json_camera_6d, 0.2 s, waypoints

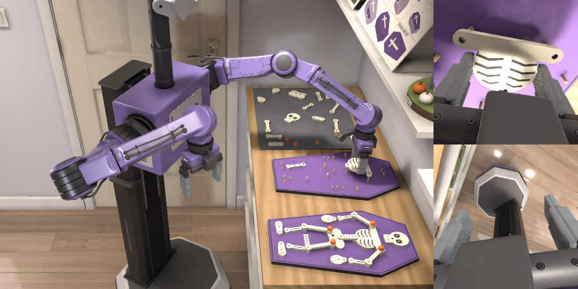R -41 109 1312, 1 81 59, -78 38 -50, 94. L 519 69 1739, 2 81 59, 0 59 -81, 78. Base. Camera 1146, -1 -81 -59
{"right": {"position": [-0.041, 0.109, 1.312], "rotation": [0.630, 0.450, -0.633, -0.776, 0.377, -0.505], "gripper": 0.094}, "left": {"position": [0.519, 0.069, 1.739], "rotation": [1.000, -0.011, -0.012, -0.004, 0.589, -0.808], "gripper": 0.078}, "base": [0.000, 0.000, 0.000]}

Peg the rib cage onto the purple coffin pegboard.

{"right": {"position": [-0.042, 0.109, 1.312], "rotation": [0.630, 0.450, -0.633, -0.776, 0.378, -0.504], "gripper": 0.094}, "left": {"position": [0.519, 0.070, 1.740], "rotation": [1.000, -0.012, -0.013, -0.003, 0.589, -0.808], "gripper": 0.068}, "base": [0.000, 0.000, 0.000]}
